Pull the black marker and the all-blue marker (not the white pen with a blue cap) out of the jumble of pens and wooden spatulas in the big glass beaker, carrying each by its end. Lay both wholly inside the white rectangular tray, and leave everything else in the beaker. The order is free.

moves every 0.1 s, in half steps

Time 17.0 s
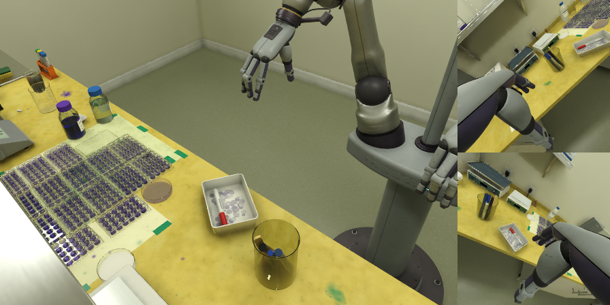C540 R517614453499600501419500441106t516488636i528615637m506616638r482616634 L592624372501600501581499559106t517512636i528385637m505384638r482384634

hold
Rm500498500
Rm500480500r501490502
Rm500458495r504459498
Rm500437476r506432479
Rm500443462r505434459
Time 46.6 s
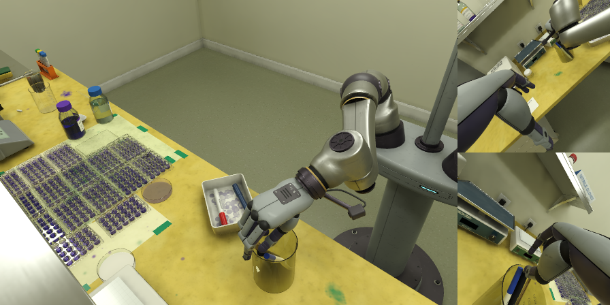C540 R500644351455589488424455454008t517530636i524573638m506536598r489531588 L608624356500600501581499559106t517512636i528385637m506384638r482384634

Rt500499500
hold
Rt500499500
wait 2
Rt500498501
R500502500
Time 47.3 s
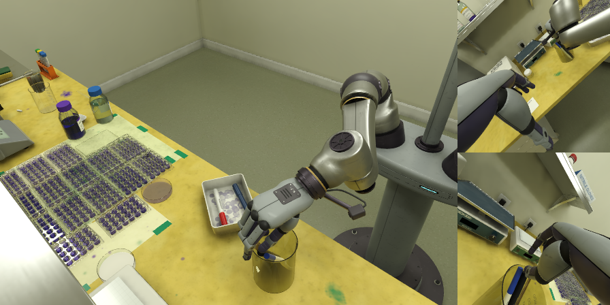C540 R500644351455589488424455454008t517530637i524573638m506536598r489531588 L608624356500600501581499559106t517512636i528385637m505384638r482384634

hold
R502500503499500498500
R506496511498498494500
R508490517498498491500
R513488523497498487500t499496500
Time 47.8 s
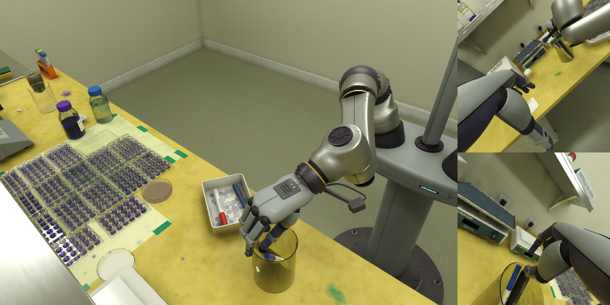C540 R501643353458590487422457454008t517530637i524573638m505536598r489531588 L608624356500600501581499559106t517512636i528385637m506384638r482384634

R518488526496498485500
R518490529496498485500
R518494529495496484500
R518496529495496484500t499496501
R515500526496498485500
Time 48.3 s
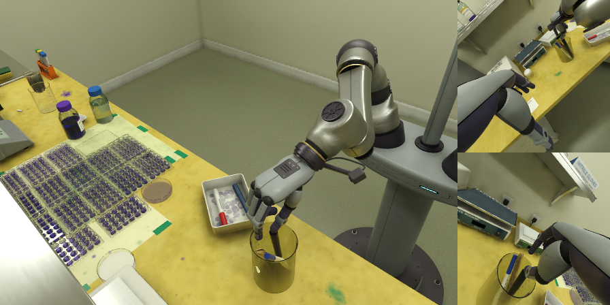C540 R507641361472594482418467453008t517530636i524573638m506536598r489531588 L608624356500600501581499559106t517512636i528385637m505384638r482384634

R512502519499498488500
R507504512499498493500
R502504506
R500504503
hold
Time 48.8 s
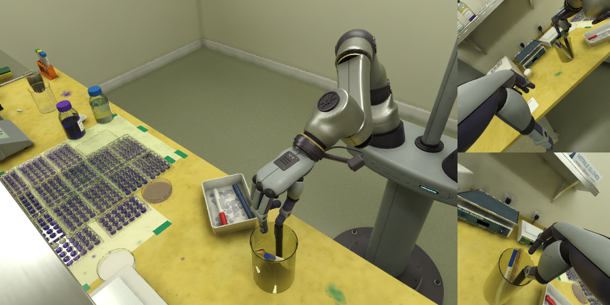C540 R509640364478596480417471453008t517530637i524573638m505536598r489531588 L608624356500600501581499559106t517512636i528385637m505384638r482384634

Rt499495501
hold
hold
R498506501
hold
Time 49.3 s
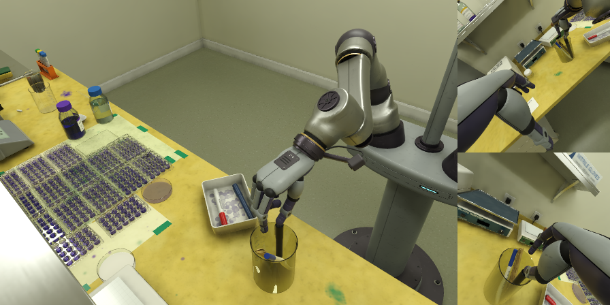C540 R509640364478596480417471453009t517529637i524573638m506536598r489531588 L608624356500600501581499559106t517512636i528385637m505384638r482384634

R498502501t498496501
R497498500
R499492498501498502500
R502488499505496504500
R506490501513492510500t500501499
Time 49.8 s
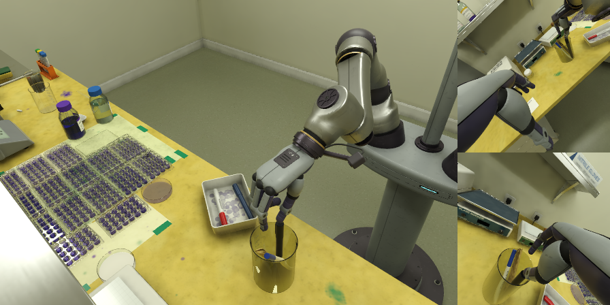C540 R509639364477596482418471451013t515526638i524573638m506536598r489531588 L608624356500600501581499559106t517512636i528385637m506384638r482384634

R508498501519486515500t501503499
R510502500522482516500t501503499
R510502500522482516500
R511502501523482517500
R510502503523484517500
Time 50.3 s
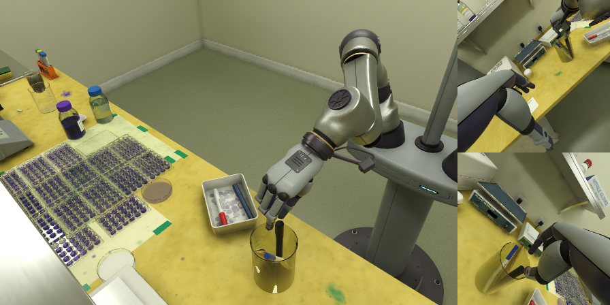C540 R511639365464593497431472433009t516529637i524573638m506536598r489531588 L608624356500600501581499559106t517512636i528385637m506384638r482384634

R510504503522484516500
R511504501522482516500
R511504501524482514500
R510504503522484516500
R508504504521486514500
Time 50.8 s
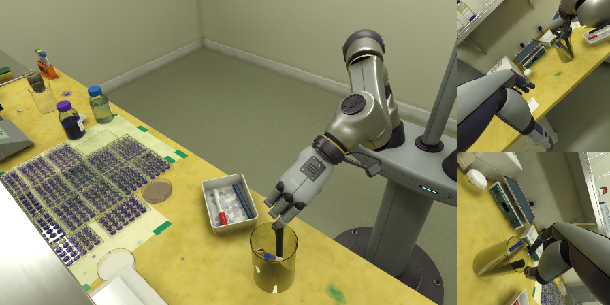C540 R513640366450586510447478418009t516529637i524573638m505536598r489531588 L608624356500600501581499559106t517512636i528385637m506384638r482384634

R507502502518486514500
R504502499511492507500
hold
hold
R500500500500500500500
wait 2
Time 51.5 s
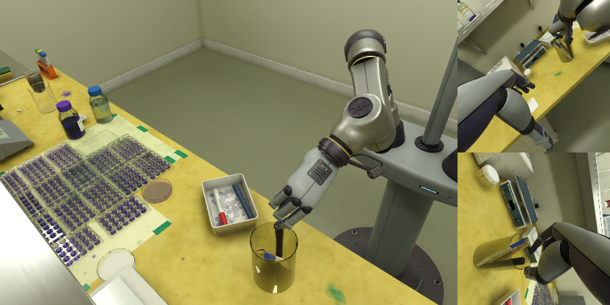C540 R514640367444582514454483413009t516529637i524573638m506536598r489531588 L608624356500600501581499559106t517512636i528385637m505384638r482384634

R500508500
R500514500500498500500
R500520500
R500520500
R500520500
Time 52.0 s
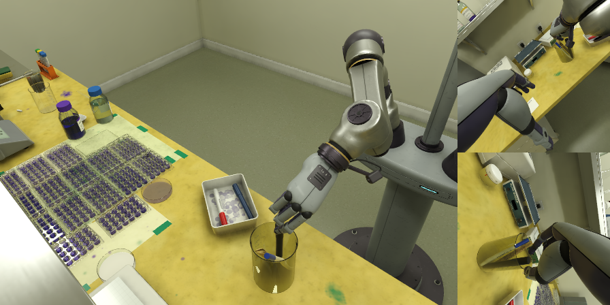C540 R514644367444582513455483412009t516529637i524573638m505536598r489531588 L608624356500600501581499559106t517512636i528385637m506384638r482384634

R497514500
R497510500
R500504500
hold
Rt501502500i500498500
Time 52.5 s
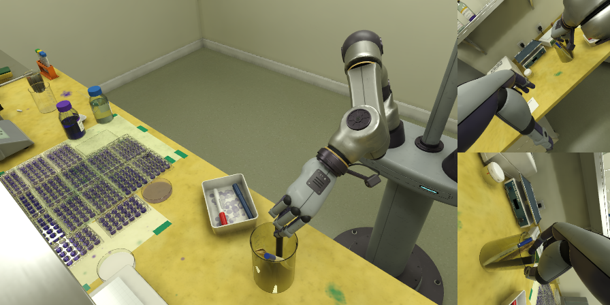C540 R514646367444582513455483412009t516529637i524573638m505536598r489531588 L608624356500600501581499559106t517512636i528385637m506384638r482384634

Rt501504500i500496500
Rt500504500
Rt500504500i500496500
Rt500504500i500496500
Rt500504500i500496500
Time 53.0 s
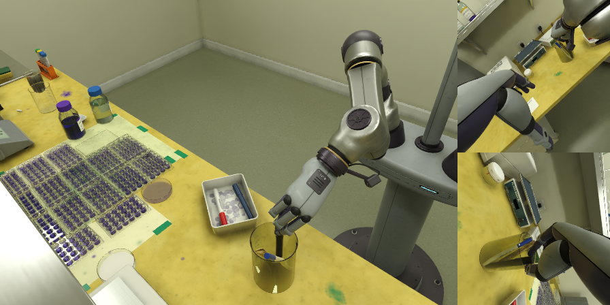C540 R514646367444582513455483412000t517535637i524566638m506536598r489531588 L608624356500600501581499559106t517512636i528385637m505384638r482384634

Rt500504500i500496500
Rt500501500i500499500
Rt500505498i499495498m500499498r500499498
Rt501510497i499490496m500498495r500498495
Rt501513496i499488495m500498495
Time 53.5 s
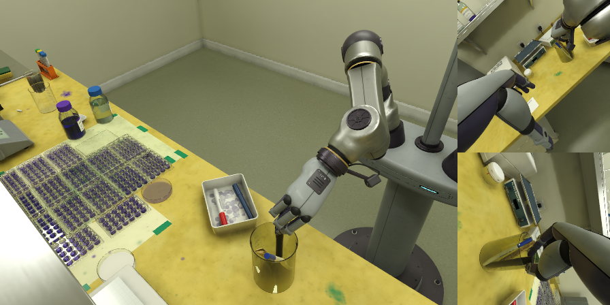C540 R514646367444582513455483412000t516536636i524564637m505535596r489529585 L608624356500600501581499559106t517512636i528385637m506384638r482384634

Ri499489496m500498495r500499495
Rm500498495r500499495
Rm500498495r500499495
Ri499489496m500498495r500499495
R500498500m500498495r500499495
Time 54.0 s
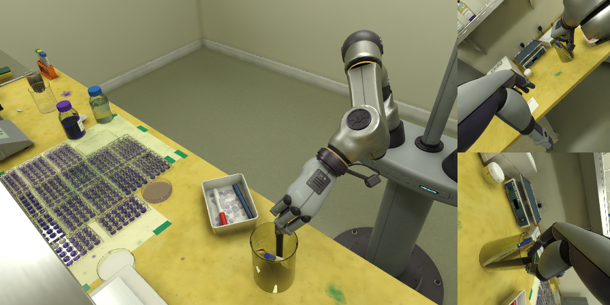C540 R514646367444582513455483412000t516537636i524564637m506533591r489528577 L608624356500600501581499559106t517512636i528385637m505384638r482384634

R500488500497500502500m500498495r500499495
R500472500494500505500m500499495r500500495
R500452500491500505500t503512496m500499495
R502436503488500507500
R509424511485500509500m500499495r500500498
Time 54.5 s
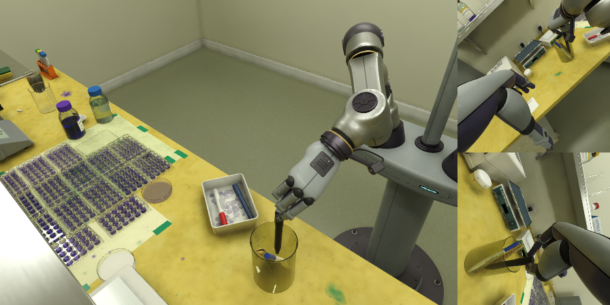C540 R514634367440580506456473414000t516537636i524564637m506532585r489528571 L608624356500600501581499559106t517512636i528385637m505384638r482384634

R512414519483500511500
R517408525483500511500t503512497m500499495r500500499
R515408529485502509500
R503432533484506499500m500500497
R488460537483512488500
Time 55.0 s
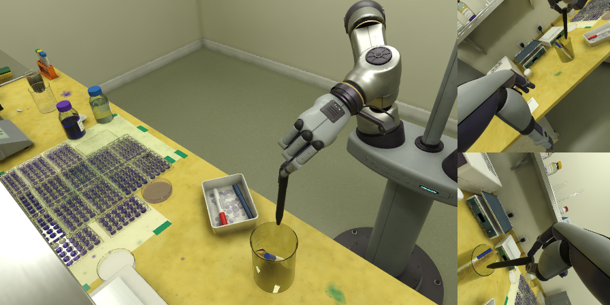C540 R516612374436577496454458422000t516537636i524564637m505531580r489528570 L608624356500600501581499559106t517512636i528385637m505384638r482384634

R475484540482516481500
R468502537484516477500
R464510538485518474500
R465510540485518474500
R465508540485518474500
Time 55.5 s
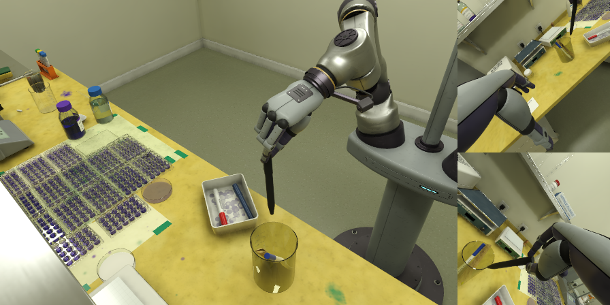C540 R508613385455589492433460437000t516537636i524564637m506532579r489528570 L608624356500600501581499559106t517512636i528385637m505384638r482384634

R464510538485518474500
R465510537486518475500
R467510539486518475500
R468512537486516475500
R465514540486516475500
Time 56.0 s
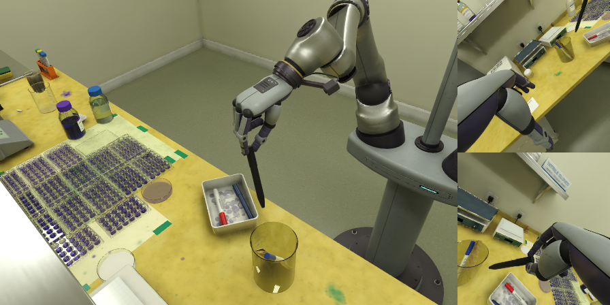C540 R500616394474595486417470453000t516537636i524564637m506532579r489528570 L608624356500600501581499559106t517512636i528385637m506384638r482384634

R468518540485518474500
R471522541485518474500
R471528541486518475500
R471534541485518474500
R473540541485516474500
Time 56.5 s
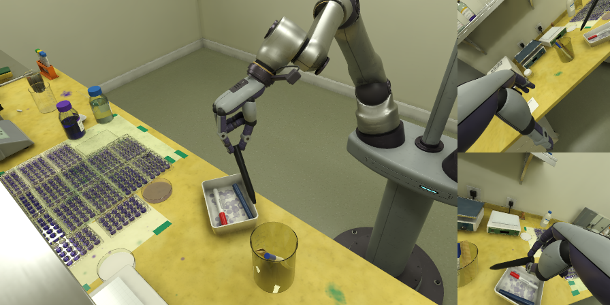C540 R492624406496596473404489473000t516537636i524564637m505532579r489528570 L608624356500600501581499559106t517512636i528385637m505384638r482384634

R476546541486516475500
R476554541486518475500
R479560542486518475500
R480564543483518475500
R482562542483518475500
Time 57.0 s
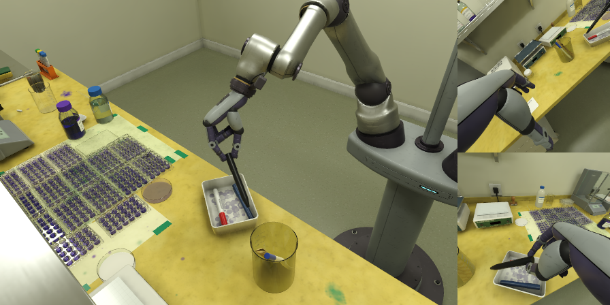C540 R486640417513590458401510490000t516537636i524564637m505532579r489528570 L608624356500600501581499559106t517512636i528385637m506384638r482384634

R480564543485518474500
R482558539487516477500
R486546528491512482500t504512496
R492530519493508488500
R495514509
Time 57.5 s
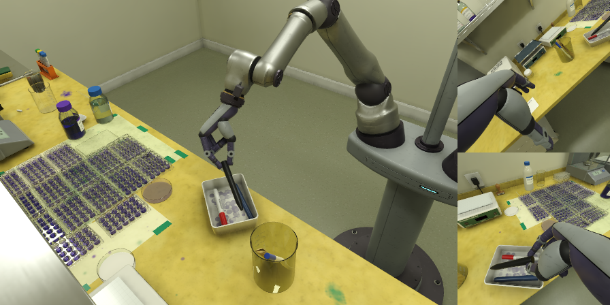C540 R483652424523582447404526499000t516537636i524564637m506532579r489528570 L608624356500600501581499559106t517512636i528385637m505384638r482384634

hold
R500500500
hold
hold
R502512499500504500500
